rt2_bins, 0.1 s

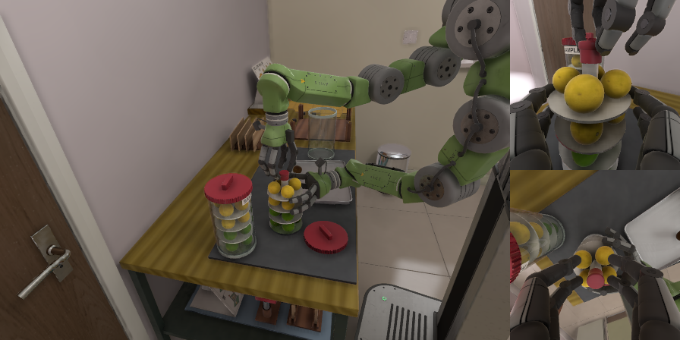R 498 200 210, 0 0 -100, -27 -96 0, 38, tips 18 -27 146, 18 27 146, -18 27 146, -18 -27 147. L 484 200 127, 69 72 -3, 72 -69 0, 100, tips 19 51 147, 18 -65 145, -18 -71 147, -18 71 147. Base. Camera 184 861 632, 45 -74 -50, -88 -47 -8

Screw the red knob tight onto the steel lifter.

0 128 131 128 128 128 168 178 128 128 128 128 128 128 128 128 128 128 128 128 128 128 128 128 128 128 84 128 128 128 128 128 128 128 128 128 128 128 128 128 128 128
